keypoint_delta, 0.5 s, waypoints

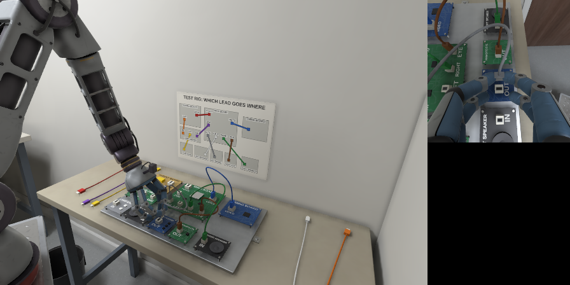R -160 465 623, 51 82 -28, -48 0 -88, 9, tips 18 -11 145, 18 13 146, -18 24 146, -18 -24 146. Base. Camera 531, 1 35 94, 100 -3 0

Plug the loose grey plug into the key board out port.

R496503506490503488498502504t500534476i500451460m500501500r500499500 B500500500
